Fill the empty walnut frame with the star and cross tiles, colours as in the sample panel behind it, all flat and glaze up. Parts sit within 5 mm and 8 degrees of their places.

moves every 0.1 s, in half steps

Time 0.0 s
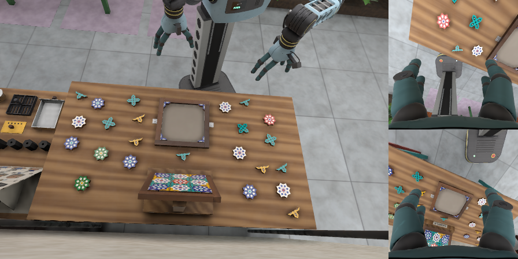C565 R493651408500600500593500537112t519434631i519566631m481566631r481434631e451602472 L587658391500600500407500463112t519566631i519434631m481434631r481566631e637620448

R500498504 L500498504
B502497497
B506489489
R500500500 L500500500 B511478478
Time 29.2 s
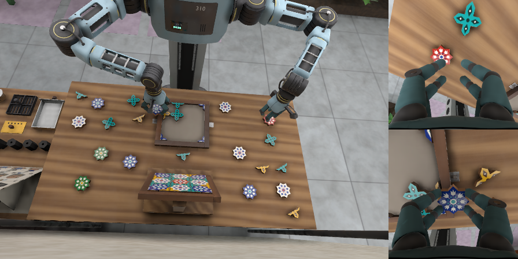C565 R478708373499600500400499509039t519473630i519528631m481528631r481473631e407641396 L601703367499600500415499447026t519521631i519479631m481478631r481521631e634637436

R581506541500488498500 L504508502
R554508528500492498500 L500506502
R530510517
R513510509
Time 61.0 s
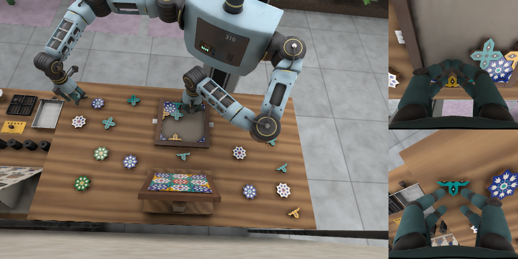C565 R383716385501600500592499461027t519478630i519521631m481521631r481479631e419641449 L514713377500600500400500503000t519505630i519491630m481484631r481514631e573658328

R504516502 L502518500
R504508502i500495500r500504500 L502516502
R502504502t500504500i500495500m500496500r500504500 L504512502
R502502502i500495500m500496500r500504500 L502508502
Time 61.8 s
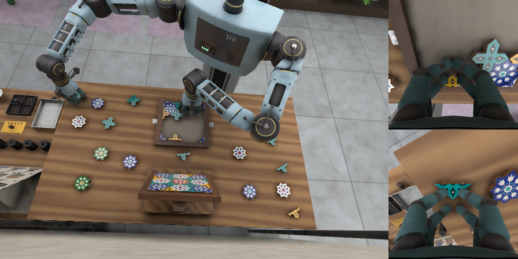C565 R383718385501600500592499461017t519483632i519516631m481512631r481488631e419642449 L514716377500600500400500503002t519508631i519490630m481483631r481515631e573659329

Rm500495500r500505500 Lt500516501i500487501m500496500r500506500
Rm500495500r500505500 L504488502t500511500i500490500m500496500r500506500
Rm500495500r500505500 L504476502i500495500
Rm500495500r500504500 L507464495i500498500m500498500
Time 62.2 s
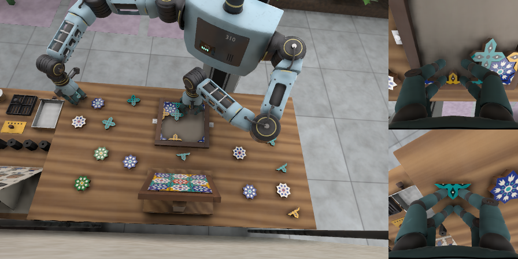C565 R383719385500600500592499461017t519483632i519516631m481508631r481493631e419642449 L514714377500600500400500503027t519521631i519479631m481479631r481521631e573659329

Rt500505499i500495499m500495498r500505498 L516454482500498500500
R502490500t500506500i500496501m500497500r500503500 L534456460498494500500
R502478500t500504500i500501501 L557466433496490500500
R512462499500496502500t500504498i500494498m500493497r500507497 L580480406494484501500
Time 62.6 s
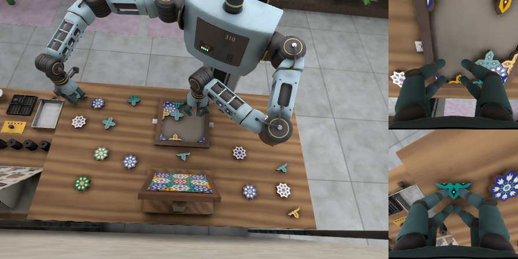C565 R383717385500600500592499461015t519486632i519517632m481507632r481494632e419641449 L520707368500600499400500499027t519522631i519478631m481479631r481521631e580655325

R526452495500490502500t500507496i500486494m500487493r500513493 L602490387492482499500
R553450488500474500500t500509495i500481491m500482490r500518490 L617496380492480499500
R586458478500458500500i500483492m500483491r500517491 L627498379492478497500
R619472468502440500500t500510496i500483493r500517491 L633500382492478497500
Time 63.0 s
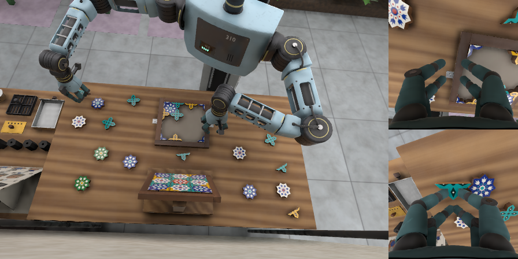C565 R393709382499600500598500478012t519486630i519514630m481506631r481495631e420639452 L540706347500600494401499487027t519522631i519478631m481478631r481521631e608650324

R646484459502426500500i500484493e498492496 L638500385492478497500
R662494455502416498500e495492478 L643500393490478497500
R670498454500412498500e496498464 L647500398489476495500
R672500454500412498500 L652500406489476495500
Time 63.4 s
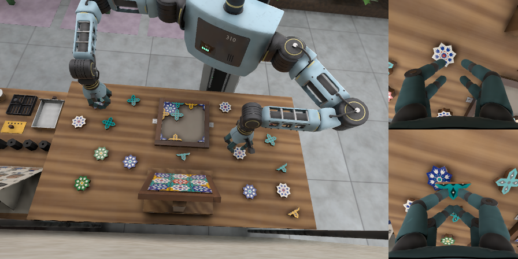C565 R420708374499600500596501527012t519486630i519514630m481506631r481495631e419638450 L564706329502599490404499473027t519522631i519478631m481478631r481521631e636643337

R674500454500412498500 L655500412491478495500
R674498454500412498500 L660500419491478495500
R674500454500410498500 L662500425491478495500
R674500454502410496500e513508386 L660502435491478495500
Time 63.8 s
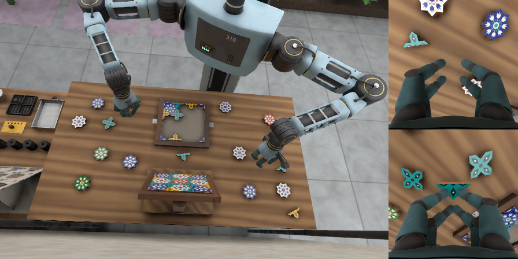C565 R450708366499600500569501572012t519486630i519514630m481506631r481495631e419640437 L592706314506599486408500461027t519522631i519478631m481478631r481521631e653637356

R672500454502412498500e524506374 L651502444491480495500
R664500457500416498500e537506371 L630504457493484495500e528484569
R654502460500420498500 L603506470494488497500
R631504467500432498500 L572508482496490496500
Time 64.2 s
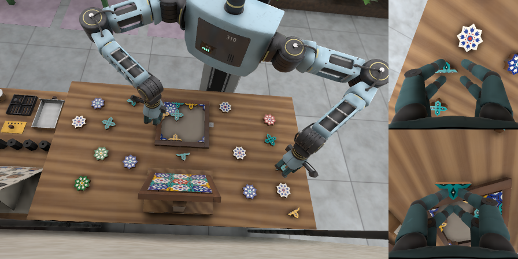C565 R478708358499600501526500597012t519486630i519514630m481506631r481495631e425641415 L613707307509598483412500452027t519522631i519478631m481478631r481521631e659633369

R604504474500446498500 L545508491
R572508482498462496500 L524508495
R545510491498476496500 L510508499
R524510495500488498500 L502506502
